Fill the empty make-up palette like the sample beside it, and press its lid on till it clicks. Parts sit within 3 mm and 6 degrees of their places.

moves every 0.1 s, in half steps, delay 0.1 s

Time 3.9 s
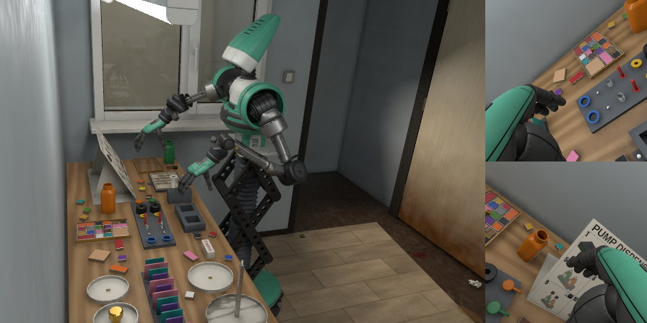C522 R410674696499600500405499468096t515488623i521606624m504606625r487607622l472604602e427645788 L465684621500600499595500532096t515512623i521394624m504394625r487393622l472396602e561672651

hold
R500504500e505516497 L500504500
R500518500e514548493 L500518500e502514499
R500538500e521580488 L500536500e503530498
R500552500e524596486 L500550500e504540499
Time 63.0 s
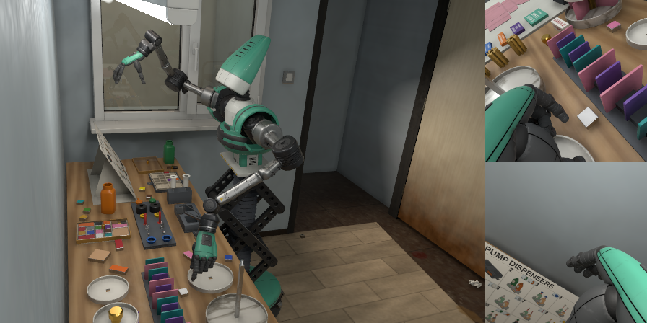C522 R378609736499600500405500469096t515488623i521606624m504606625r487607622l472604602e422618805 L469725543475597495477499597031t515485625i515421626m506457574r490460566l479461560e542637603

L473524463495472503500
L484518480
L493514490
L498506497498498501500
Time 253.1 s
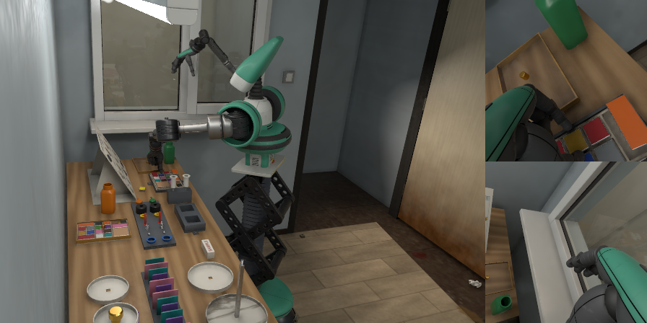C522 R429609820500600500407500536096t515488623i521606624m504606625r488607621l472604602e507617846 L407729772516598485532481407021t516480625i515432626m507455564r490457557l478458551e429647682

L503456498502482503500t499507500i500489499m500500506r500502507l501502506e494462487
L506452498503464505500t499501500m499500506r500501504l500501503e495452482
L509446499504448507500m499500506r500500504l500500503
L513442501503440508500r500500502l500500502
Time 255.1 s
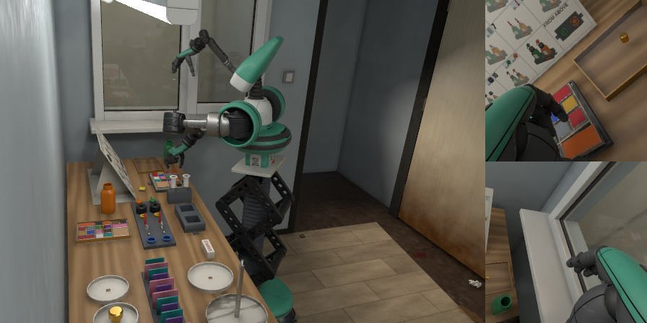C522 R429609820500600500407500536096t515488623i521606624m504606625r488607621l472604602e507617846 L426725775499600501596501528031t515485625i515421625m506457574r490460566l478461560e433646705

hold
hold
L501508502499500498500t500497499i500502500
L505518504498500497500t500495499i500505500
L505522504t500495500
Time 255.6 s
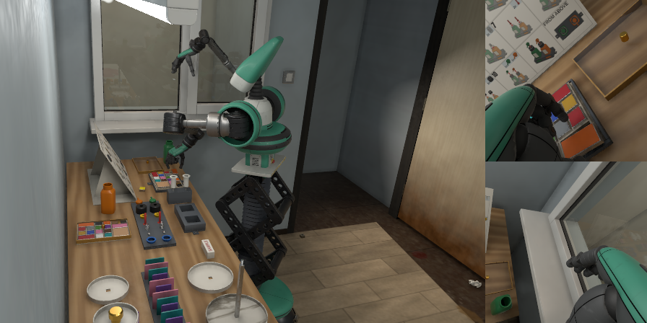C522 R429609820500600500407500536096t515488623i521606624m504606625r488607621l472604602e507617846 L427726775499600500596501528029t515483624i515422625m506457574r490460566l478461560e433647705

L504520502t499500500i500501500
L502514499t500496500i500504500m500500499r500500499l500500499
L502510499t500499500i500501500m500499500r500500501l501500500
Lt500498500i500503500r500499500
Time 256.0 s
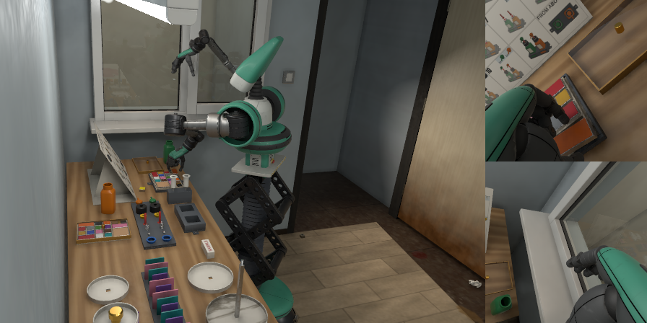C522 R429609820500600500407500536096t515488623i521606624m504606625r488607621l472604602e507617846 L427730775500600500596500528023t515480624i515426625m506457573r490460566l478461559e434649706

L500502500t500493499i500507499m500500499r500500498l500499499
Lt500501500i499500500m500500501r499500500l500499500
Lr500500501l500500501
Li500497501r500500501
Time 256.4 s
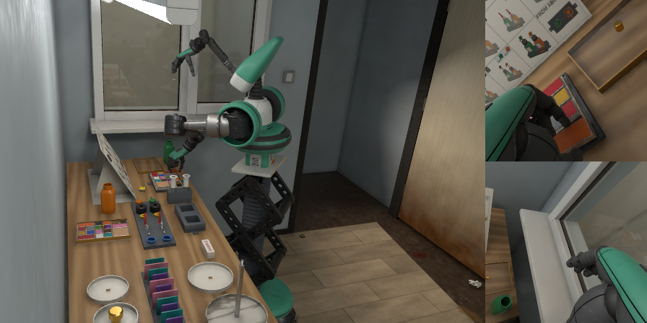C522 R429609820500600500407500536096t515488623i521606624m504606625r488607621l472604602e507617846 L427730775500600500596500528019t515477624i515429625m506457574r490460565l479460559e434649706

L500500500i500499500
L500502500
L500504500
hold
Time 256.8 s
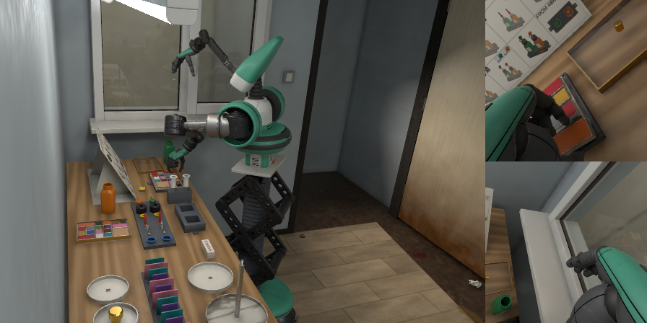C522 R429609820500600500407500536096t515488623i521606624m504606625r488607621l472604602e507617846 L427731775500600500596500528023t515480624i515427625m506456574r490460566l479461560e434649706

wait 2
Lt500495500i500504500
hold
Li500504500
Lt500496500i500504500
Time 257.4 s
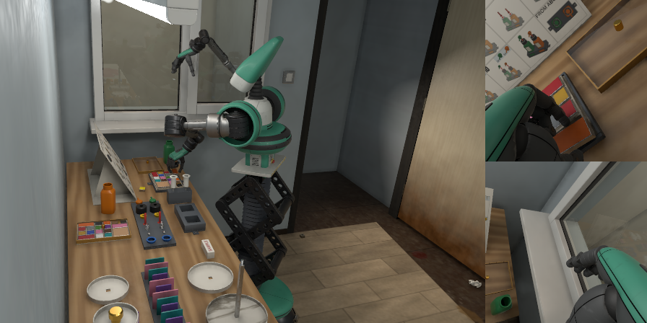C522 R429609820500600500407500536096t515488623i521606624m504606625r488607621l472604602e507617846 L427731775500600500596500528017t515476624i515430625m506456574r490460566l479461560e434649706

Li500504500
Lt500497500i500504500
Lt500501500i499500500
Lt500496499i500504499m500500499l500500499
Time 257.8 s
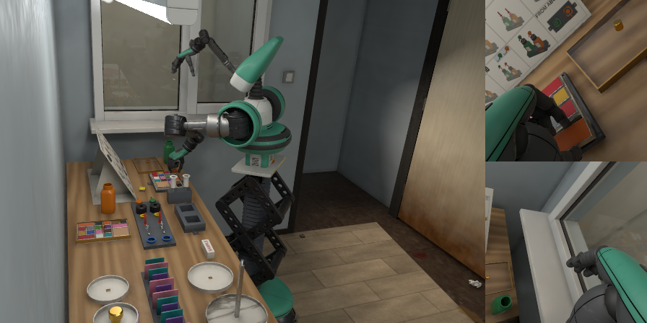C522 R429609820500600500407500536096t515488623i521606624m504606625r488607621l472604602e507617846 L427731775500600500596500528014t515474624i515433626m506456574r490460566l479461560e434649706

Lt500492498i501508498m500500497r500500497l500500497
Lt501489497i502511497l501500497
Lm500500497r500500497
Lt501490498m500500497r500500497l501499497
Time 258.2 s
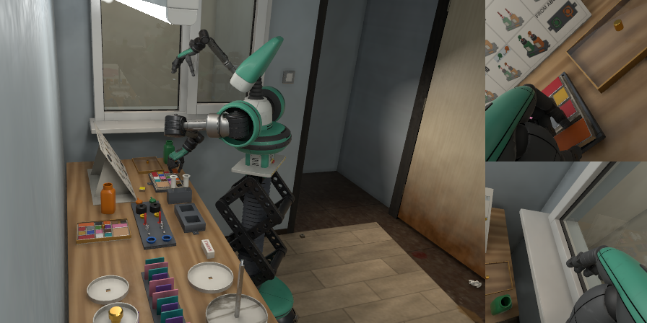C522 R429609820500600500407500536096t515488623i521606624m504606625r488607621l472604602e507617846 L427731775500600500596500528012t515472624i516434625m506456572r490460563l479461557e434649706

Lm500500497
Lm500500497r500500497
Lm500500497r500500497l500500498
hold
